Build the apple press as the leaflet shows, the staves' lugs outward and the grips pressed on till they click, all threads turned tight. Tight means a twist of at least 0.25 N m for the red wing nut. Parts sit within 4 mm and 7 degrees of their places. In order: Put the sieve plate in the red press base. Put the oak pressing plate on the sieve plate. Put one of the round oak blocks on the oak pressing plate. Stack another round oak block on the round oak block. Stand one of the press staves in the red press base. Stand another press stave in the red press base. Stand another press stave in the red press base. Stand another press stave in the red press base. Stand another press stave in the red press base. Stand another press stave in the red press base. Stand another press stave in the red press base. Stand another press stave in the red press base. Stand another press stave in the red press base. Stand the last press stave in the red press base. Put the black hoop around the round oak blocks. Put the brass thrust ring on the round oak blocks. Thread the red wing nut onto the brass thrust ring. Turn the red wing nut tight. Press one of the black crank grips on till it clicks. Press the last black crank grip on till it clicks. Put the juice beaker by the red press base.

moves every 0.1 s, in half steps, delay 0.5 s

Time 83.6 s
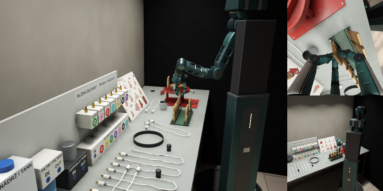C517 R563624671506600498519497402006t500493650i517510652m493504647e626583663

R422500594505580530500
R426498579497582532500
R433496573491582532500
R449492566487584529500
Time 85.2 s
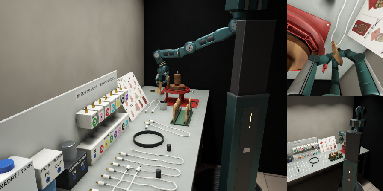C517 R534615728485597518420477556006t500494650i517510652m493504647e587539700

R538462538494588508500
R549462532492590506500
R559462527492590504500
R569464519494588502500
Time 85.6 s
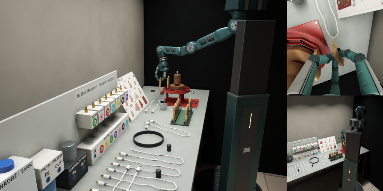C517 R536609738489597522472476593006t500494650i517510652m493504647e593545707

R575470513494588500500
R580478504494588500500
R582484500496590502500
R580490492500590504500
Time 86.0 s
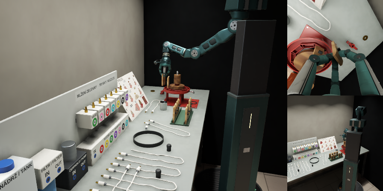C517 R546601745498598521533481592006t500494650i517510652m493504647e603555709

R575496485500590506500
R563506477496588508500
R549516476492582508500
R527520485494552506500
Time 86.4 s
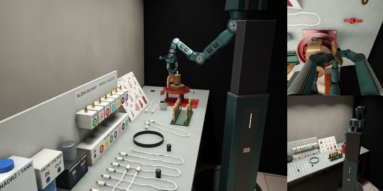C517 R562596746508599515582485556006t500494650i517510652m493504647e615566707

R510520494498520502500
R500516500
R498512500500500498500
hold
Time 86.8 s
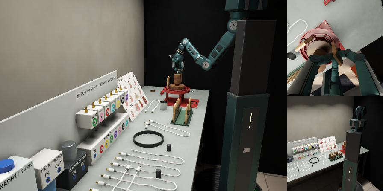C517 R576597742509599506600491498006t500494650i517510652m493504647e625576699

hold
hold
hold
R500500500
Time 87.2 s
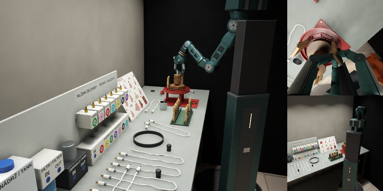C517 R577600741509600504599492489006t500494650i517510652m493504647e628577697

R500504500
R502506500502500500500
R502508498
R500510498
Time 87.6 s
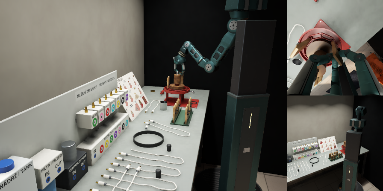C517 R577600741509599504599491489006t500494650i517510652m493504647e627577697

R500512500
R500512502
R500512502
R500512500
R500512500
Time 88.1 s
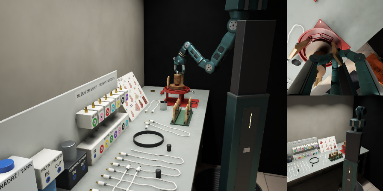C517 R577602741509599505599491489006t500494650i517510652m493504647e628578696

R500512498
R502512500
R502512500
R500510500
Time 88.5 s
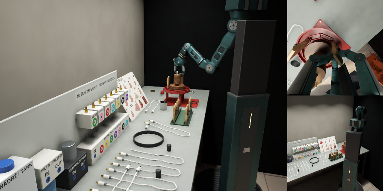C517 R577604741509599505599491489006t500494650i517510652m493504647e629579695

hold
R500502500
hold
hold
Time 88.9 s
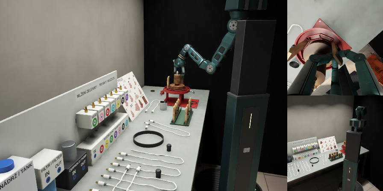C517 R577607741509599505599491489006t500494650i517510652m493504647e630579695

Rt500512492i475486485m512493492
Rt500502497i485491492m504498498
Rt500491502i496498499m494504504
Rt500487503i501500500m490506505
Rt500487503m488507506
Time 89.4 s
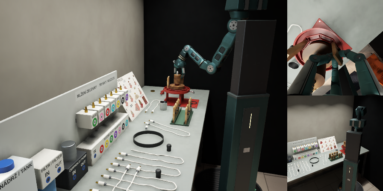C517 R577608741509599505599491489006t500494650i517510652m493504647e630579694

Rt500490502m490506504
Rt500497500m496502501
Rt500501500m501500500
R500496500t500497500i505503500m497502499
R500492500
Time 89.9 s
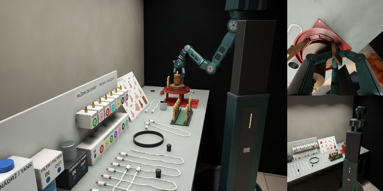C517 R577608741509599505599491489021t500482652i517510652m485509652e630579694

R500486500t500496500i504502500m497502500
R500480500
R500470500
R500460500
R498446494500508502500
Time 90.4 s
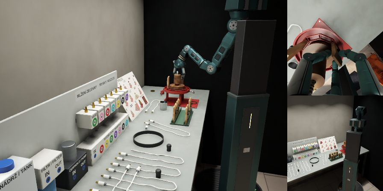C517 R577608741509599505599491489029t500477653i519511652m480511653e630579694

R493432482500522508500
R488424462503528512500
R483426441501522512500
R478442417500498510500
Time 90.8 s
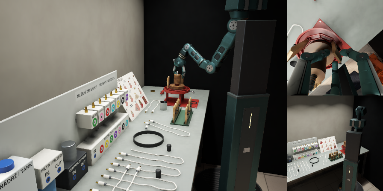C517 R577602741509599505599491489034t500475653i522513652m478513653e628578696

R473466393498466506500
R470494377500438500500
R470512369502424498500
R472528367502416496500
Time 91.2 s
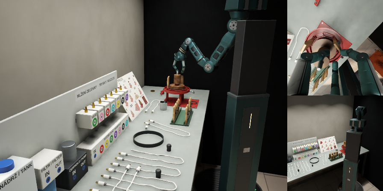C517 R575589736504600506597498475034t500475653i522513652m478513653e624577696

R472538367502414496500
R474546367504412496500
R476550367504412498500
R476554369504414498500
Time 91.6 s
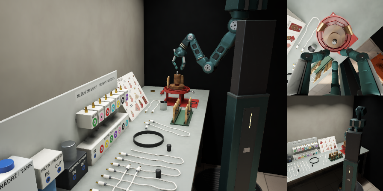C517 R569584710499600507600501509034t500475653i522513652m478513653e622578688

R476558371504416498500
R478562373502418500500
R478564375502420502500
R478564377500426502500
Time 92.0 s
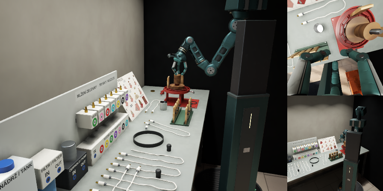C517 R564591687498600509581497559034t500475653i522513652m478513653e623581677

R479564381500432502500
R481562391498440502500
R484560407498450504500
R489550434498466502500
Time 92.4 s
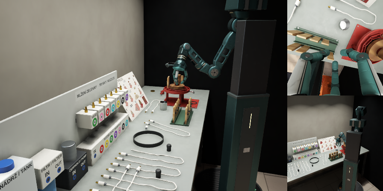C517 R559604658492599510529493596034t500475653i522513652m478513653e624582668

R495536470498484502500
R498522494
R500514502
R500508502
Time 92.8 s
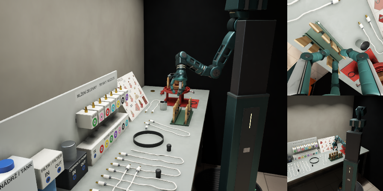C517 R555615637489599506490492599034t500475653i522513652m478513653e621580661

hold
hold
hold
R500518500
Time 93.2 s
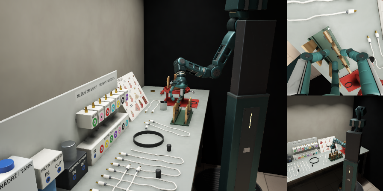C517 R554622631487599505479493598034t500475653i522513652m478513653e621580659

R500536502
R500542502
R500532502
R500522500
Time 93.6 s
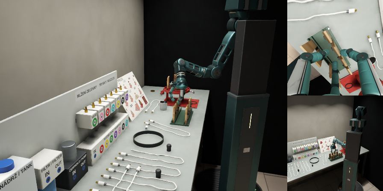C517 R554623631487599504479493598034t500475653i522513652m478513653e621580659

R500516500t500503500i498499500m503498500
R500512500t500505500i496498500m505497500
R500510500t500505500
Rt500505500i496498500m504498500
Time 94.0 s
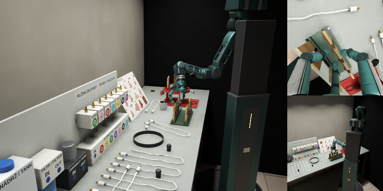C517 R554629631487599504480493598034t500475653i522513652m478513653e622581660

Rt500503499i496498499m505497498
Rt500510496i488493495m513493494
Rt500504500i497498500m504498500
Rt500503501i502501501m498501501
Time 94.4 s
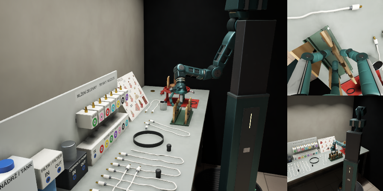C517 R554632631487599504480493598028t500478653i520511652m481511653e622581660

Rt500502502
Rt500504501
Rt500505500
Rt500506499
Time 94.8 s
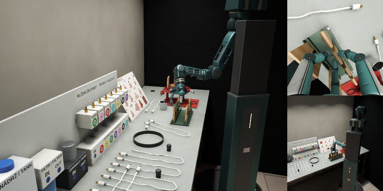C517 R554633631487599504480493598015t500485651i515509652m488507651e622581660

Rt500505497i494496497m505497498
Rt500511494i483490491m515492492
Rt500517489i474485483m523487485
Rt500518488i472484481m521488485
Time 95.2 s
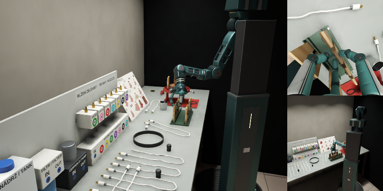C517 R554633631487599504479493598018t500487653i518510653m485509652e622581660

R500496500t500518489i473484482
R500488500
R500478500
R500468500
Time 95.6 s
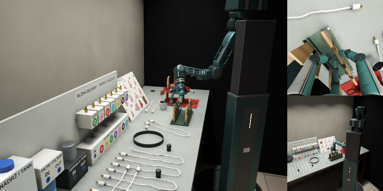C517 R554633631487599504479493598009t500492651i517510652m492505649e622581660

R500464500
R500466500
R500476500
R500488500
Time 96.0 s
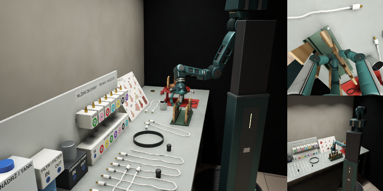C517 R554631631487599504480493598006t500494650i517510652m493504648e622581660

hold
hold
R469500525502476504500
R438502553504452510500
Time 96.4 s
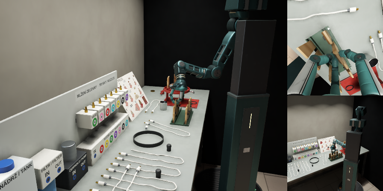C517 R554625631487599504480493598006t500494650i517510652m493504648e621580660

R418504582506440510500
R416508598510440510500
R419504614510440510500
R427500619510442510500
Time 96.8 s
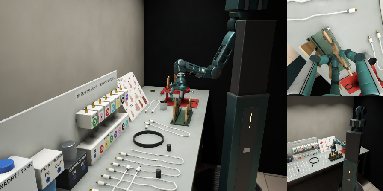C517 R554624631487599504478493597006t500494650i517510652m493504648e619579660

R438492625512442509500
R448486629514442507500
R462478632516438503500
R476468633516436499500
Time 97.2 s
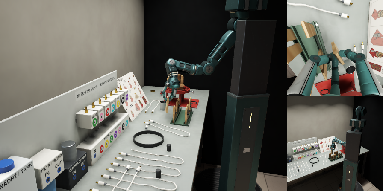C517 R537625649478598502442485580006t500494650i517510652m493504648e603570666

R494460634516432495500
R508454634518430493500
R520450631518430491500
R530448627516430489500
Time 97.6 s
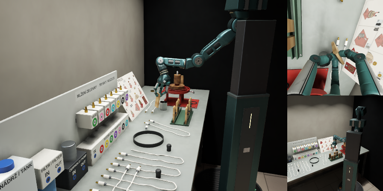C517 R525623675472596500416476549006t500494650i517510652m493504648e590555677

R536448625515432487500
R542450622513436487500
R549450616514438489500
R561454607512440489500
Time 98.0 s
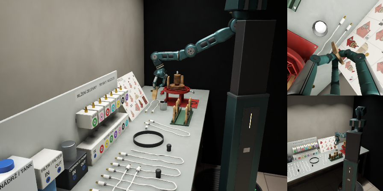C517 R524615703476597498403476501006t500494650i517510652m493504648e584542688

R572460589507440488500
R581468568501438484500
R584486534491434482500
R576502505483434483500
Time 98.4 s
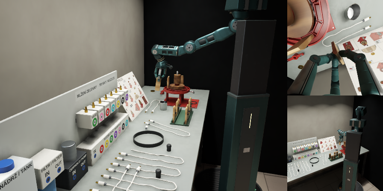C517 R532604729485599498412486455006t500494650i517510652m493504648e587542698

R548514492485456489500
R518518493
R500516498
R498512500
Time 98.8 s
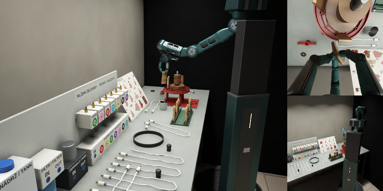C517 R547597746496600496438494422006t500494650i517510652m493504648e596553702

hold
hold
hold
hold
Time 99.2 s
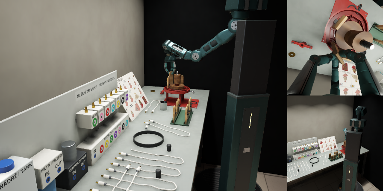C517 R556599745504599488459491409006t500494650i517510652m493504648e601557702

hold
R500502498
R500504498
R500506498
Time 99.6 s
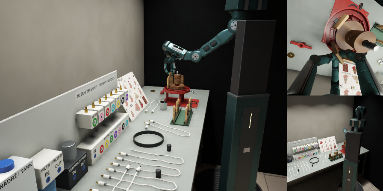C517 R556600745504599488459491409006t500494650i517510652m493504648e601558702

R500510500
R500512500
R500512500
R500510500
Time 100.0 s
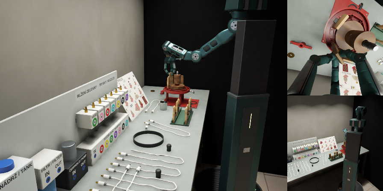C517 R556601745504599488459491409006t500494650i517510652m493504648e601558702

R500512500
R502512500
R502512500
R500512500
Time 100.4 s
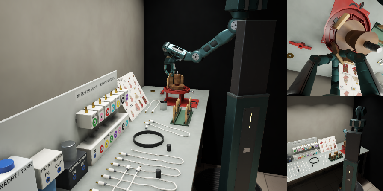C517 R556603745504599488459491409006t500494650i517510652m493504648e601558701

R500512500
R500512500
R500510500
hold
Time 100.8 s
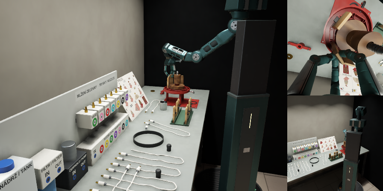C517 R556605745504599488459491409006t500494650i517510652m493504648e601559701

hold
R500500500
hold
hold
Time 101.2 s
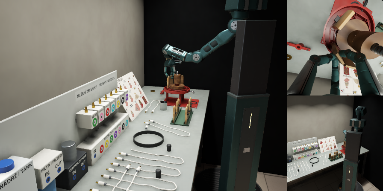C517 R556608745504599488459491409006t500494650i517510652m494504648e602559701

hold
Rt500515490i474485483m516491488
Rt500507495i481489490m509495495
Rt500495500i492495497m497501501
Rt500487502i499499500m490506504
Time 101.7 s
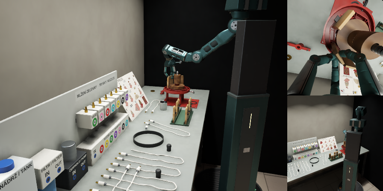C517 R556608745504599488459491409006t500494650i517510652m494504648e602559701

Rt500487502m489506504
Rt500488502m490506504
R500500500t500492501i501501500m492505503
R500496500t500494500i505503500m493504501
R500490498m496502500
R500482498
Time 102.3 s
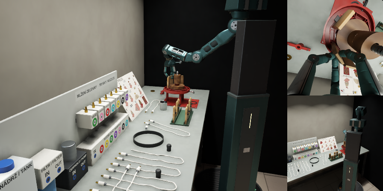C517 R556607745504599488459491409018t500483652i517510652m487508651e602559701

R502474500
R502464500
R496456494500496500500
R481454471500482502500
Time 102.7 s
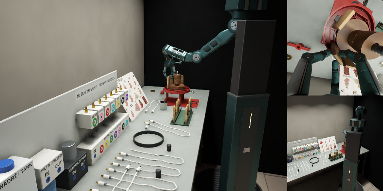C517 R556607745504599488459491409031t500475652i519511652m479512653e602559701

R467460441500470502500
R466474409500464502500
R471490387498464502500
R476504373498466502500
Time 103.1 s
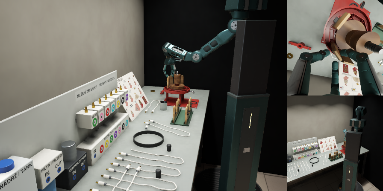C517 R556601744504599488459491409034t500474652i521512652m478513653e601558701

R482512367498466502500
R488518364500468502500
R490524362502472502500
R492528362504474502500
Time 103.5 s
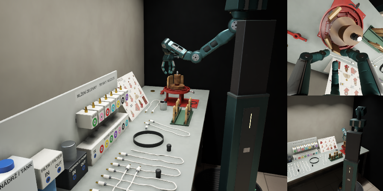C517 R550594731505599490478491403034t500474652i521512652m478513653e599561692

R494530360504476500500
R494530362504480500500
R496532362504484500500
R498532364504488500500
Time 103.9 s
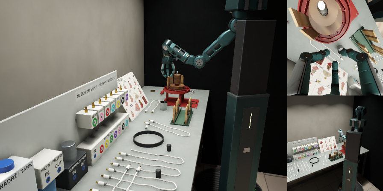C517 R546597704506599491502491400034t500474652i521512652m478513653e602568677

R500534364504490500500
R498534364
R500536366502498502500
R502536370500502502500
